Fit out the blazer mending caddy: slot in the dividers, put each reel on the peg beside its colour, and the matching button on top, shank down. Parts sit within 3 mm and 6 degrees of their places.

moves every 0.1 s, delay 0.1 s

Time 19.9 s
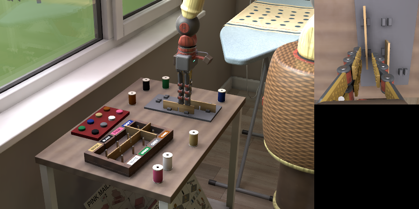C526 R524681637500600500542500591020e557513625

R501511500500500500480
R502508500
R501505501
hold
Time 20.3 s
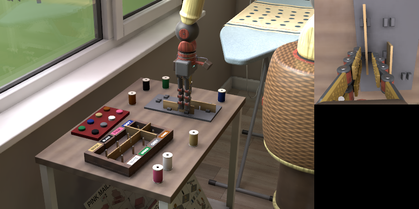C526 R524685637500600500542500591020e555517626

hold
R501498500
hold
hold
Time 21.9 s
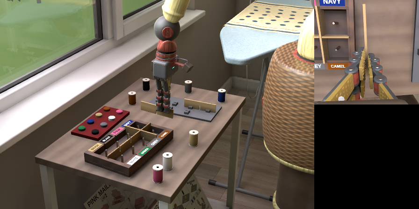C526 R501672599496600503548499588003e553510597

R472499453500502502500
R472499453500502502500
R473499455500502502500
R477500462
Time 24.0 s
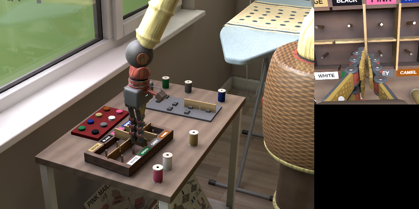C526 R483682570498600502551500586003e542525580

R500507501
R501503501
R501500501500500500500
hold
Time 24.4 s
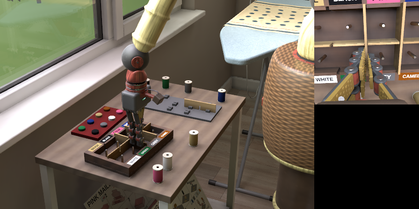C526 R483684570500600500551500586003e541527581

hold
R501499500500500500514
hold
hold
hold
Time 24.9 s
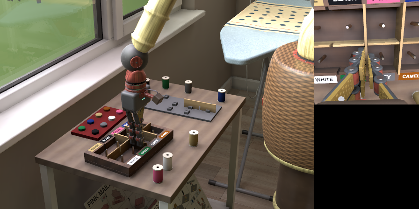C526 R483684570500600500551500586004e541528581

hold
hold
hold
hold
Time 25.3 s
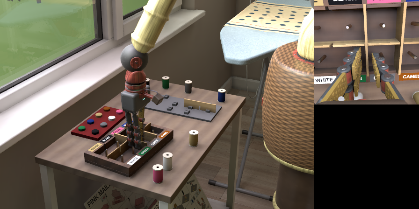C526 R483685570500600500551500586020e541528581

hold
hold
hold
hold
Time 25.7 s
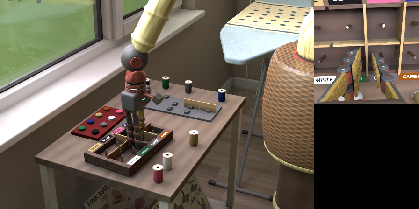C526 R483684570500600500551500586020e541528581

hold
R502488501
R503478503
R511473512
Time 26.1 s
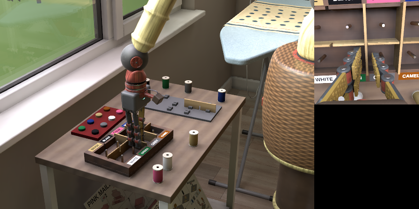C526 R483682570500600500551500586020e542524581

R521476522
R529483532500499500500
R534492537
R536497539500498500500
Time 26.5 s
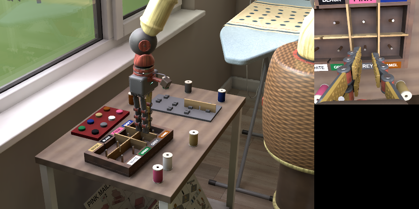C526 R493674581500600500550500587020e549514589

R536498539
R536498540500498499500
R537499540
R536498540501498500500
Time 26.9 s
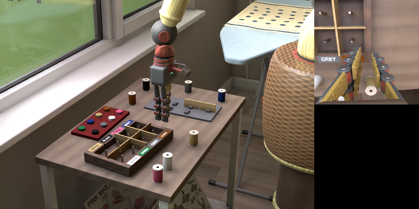C526 R508673599500600499548501588020e555509600

R536498539501498500500
R536498539501498499500
R537499539501498499500
R536498540500498500500
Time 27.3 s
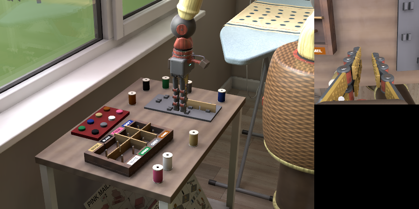C526 R523673616500600500545500589020e561506611

R536499539500498500500
R535500539
R533502536501499499500
R526506528501499499500
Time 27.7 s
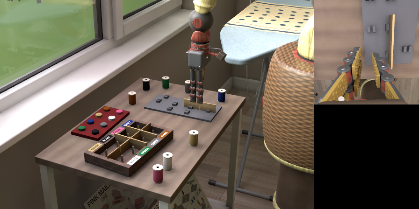C526 R538674633499600499543501590020e568505624

R517510519
R508511510
R503508504
R502503501
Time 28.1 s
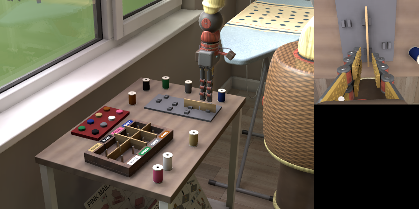C526 R544678640500600500542500591020e567508629

R502500500
hold
hold
R500504501
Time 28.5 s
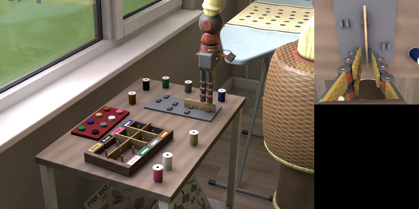C526 R544679640500600500542500591020e567508629

R500509501
R501511501
R501510501500500501480
R502508500
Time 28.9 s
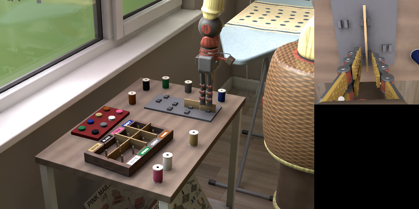C526 R544683641500600500542500591020e564513631

R501505500
R501502500
hold
hold
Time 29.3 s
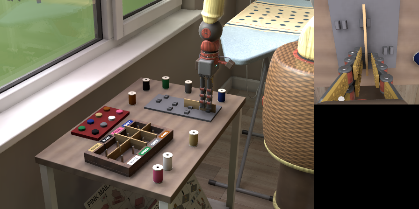C526 R544686640500600500542500591011e563514631

hold
hold
hold
R500488500
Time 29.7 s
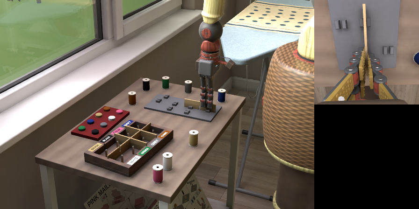C526 R544686640500600500542500591003e563514631

R498478497
R491471488
R482472477
R473479467500501500500
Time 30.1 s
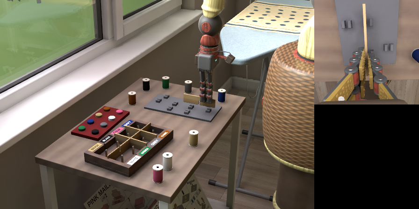C526 R541677637499600500542500591003e567506624

R468488461500501501500
R466495459500501501500
R467498459500502501500
R467499459500502502500
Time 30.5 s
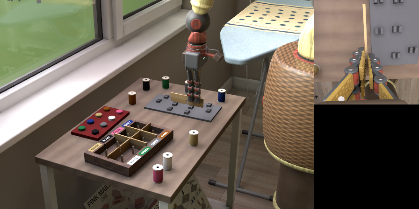C526 R526672618499600502545499590003e562505610

R467499459
R467499459499502502500
R466499459500502502500
R466499458500502502500
